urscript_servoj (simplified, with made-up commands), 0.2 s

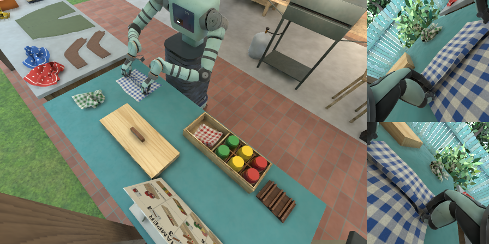R joints 43 31 -43 102 45 -100 90, 532 -116 791, 1 0 -100, 100 -6 1, 1, tips 14 35 102, 18 48 104, 4 50 104. L joints 43 27 -39 98 44 -95 77, 544 95 791, 0 -1 -100, -100 7 0, 4, tips 14 -35 101, 18 -49 103, 4 -53 104. Torso joints 220. Base. Camera 1006 773 1646, -45 -33 -83, -68 73 7
right: servoj([0.7558, 0.5445, -0.7524, 1.7824, 0.7881, -1.7405, 1.5732])
right: rq_move(252)
right: set_thumb([0.014, 0.035, 0.102])
right: set_index([0.018, 0.048, 0.104])
right: set_middle([0.004, 0.050, 0.104])
left: servoj([0.7531, 0.4685, -0.6883, 1.7144, 0.7718, -1.6568, 1.3489])
left: rq_move(243)
left: set_thumb([0.014, -0.035, 0.101])
left: set_index([0.018, -0.049, 0.103])
left: set_middle([0.004, -0.053, 0.104])
set_torso([0.220])
set_base([0.000, 0.000, 0.0000])

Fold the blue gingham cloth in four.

right: servoj([0.7559, 0.5443, -0.7526, 1.7809, 0.7880, -1.7391, 1.5725])
right: rq_move(255)
right: set_thumb([0.014, 0.036, 0.102])
right: set_index([0.018, 0.046, 0.104])
right: set_middle([0.004, 0.049, 0.104])
left: servoj([0.7531, 0.4682, -0.6885, 1.7130, 0.7716, -1.6556, 1.3484])
left: rq_move(253)
left: set_thumb([0.014, -0.037, 0.101])
left: set_index([0.018, -0.048, 0.103])
left: set_middle([0.004, -0.052, 0.104])
